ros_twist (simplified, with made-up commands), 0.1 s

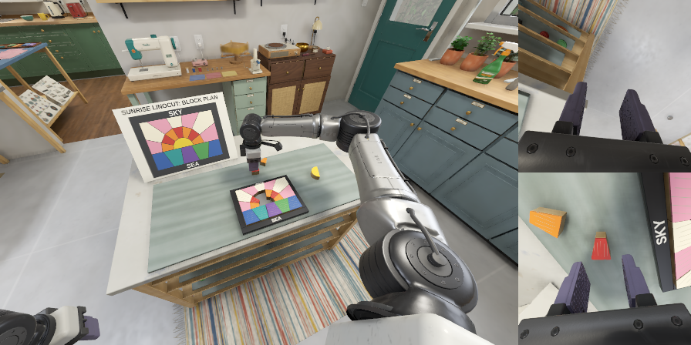R 479 -503 815, 0 0 -100, -61 79 0, 42. L 520 132 821, 0 1 -100, 35 94 1, 42. Base. Head -60 47. Camera 199 -69 1321, 34 -59 -74, -87 -50 0

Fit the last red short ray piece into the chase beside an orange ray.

right_twist: {linear: {x: 0.011, y: -0.007, z: -0.003}, angular: {x: -0.01, y: -0.01, z: 0.09}}
right_gripper: {position: 0.042}
left_twist: {linear: {x: 0.000, y: 0.000, z: 0.000}, angular: {x: 0.00, y: 0.00, z: 0.00}}
left_gripper: {position: 0.042}
cmd_vel: {linear: {x: 0.000, y: 0.000}, angular: {z: 0.00}}
head: {pan: 0.00, tilt: 0.00}
